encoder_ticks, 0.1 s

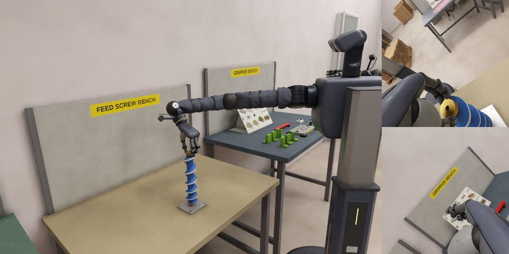R joints 39 25 -3 136 -113 70 -88, 437 -66 594, -1 100 -6, 100 1 5, 96, tips 15 -12 123, 21 106 124, 4 106 125, -13 107 122, -28 104 102. L joints 68 78 107 45 -119 -103 108, -113 741 297, 0 0 -100, 56 83 0, 27, tips 15 -26 124, 24 -68 125, 6 -67 125, -10 -43 56, -22 -42 51. Torso joints 777. Camera -1236 565 731, 95 14 -27, 13 -99 -4
2493,2331,2010,3598,757,2846,1043,96,15,-12,123,21,106,124,4,106,125,-13,107,122,-28,104,102,2822,2935,3264,2564,698,873,3273,27,15,-26,124,24,-68,125,6,-67,125,-10,-43,56,-22,-42,51,777

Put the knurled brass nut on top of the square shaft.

2493,2330,2009,3595,757,2845,1041,96,15,-12,123,21,106,124,4,106,125,-13,107,122,-28,104,102,2819,2878,3231,2652,714,942,3133,12,16,-38,122,23,-62,124,6,-61,123,-10,-43,56,-21,-41,52,777
